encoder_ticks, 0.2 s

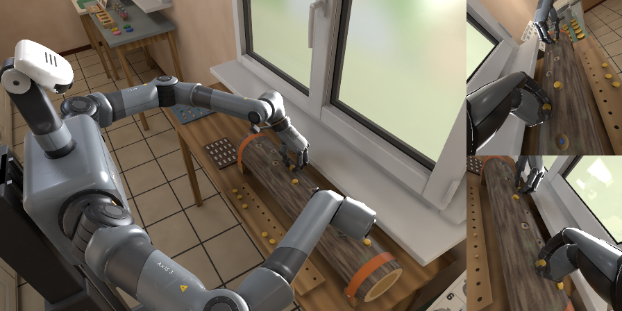R joints 50 79 -55 98 98 -45 -20, 630 -309 1030, 5 0 -100, 72 69 4, 15, tips 16 30 124, 25 61 125, 6 61 125, -13 40 62. L joints 72 36 -67 81 86 -54 -7, 647 -31 1031, -4 0 -100, -45 89 2, 13, tips 17 -32 124, 25 -61 125, 6 -62 126, -13 -40 62. Torso joints 739. Base. Camera 197 -682 1802, 26 69 -67, 90 -43 -10
2619,2945,1425,3158,3161,1539,1821,15,16,30,124,25,61,125,6,61,125,-13,40,62,2867,2460,1291,2968,3027,1436,1964,13,17,-32,124,25,-61,125,6,-62,126,-13,-40,62,739,0,0,2048

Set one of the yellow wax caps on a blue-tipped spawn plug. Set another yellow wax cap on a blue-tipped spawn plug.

2619,2944,1425,3157,3161,1538,1821,21,17,28,124,25,65,125,6,66,125,-13,40,63,2866,2460,1290,2968,3027,1437,1964,20,17,-27,124,25,-65,125,6,-66,125,-13,-40,63,739,0,0,2048
